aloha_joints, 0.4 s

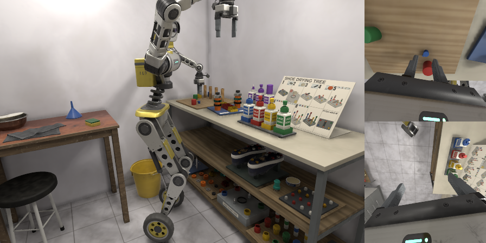R joints 155 31 -128 75 -41 107 68, 406 -225 1291, 0 0 -100, 57 82 0, 110. L joints 62 121 -91 117 -88 61 22, 179 529 882, 0 0 -100, 45 -90 0, 36. Torso joints 412. Base. Camera 425 -1384 1231, -20 93 -30, 98 19 -4
[1.078, 2.112, -1.586, 2.041, -1.544, 1.069, 0.383, 0.32, 2.703, 0.545, -2.232, 1.315, -0.710, 1.873, 1.189, 1.00, 0.412, 0.000, 0.000, 0.000]

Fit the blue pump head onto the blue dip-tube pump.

[1.046, 2.048, -1.689, 2.020, -1.610, 0.943, 0.295, 0.32, 2.703, 0.545, -2.233, 1.315, -0.710, 1.873, 1.189, 1.00, 0.412, 0.000, 0.000, 0.000]
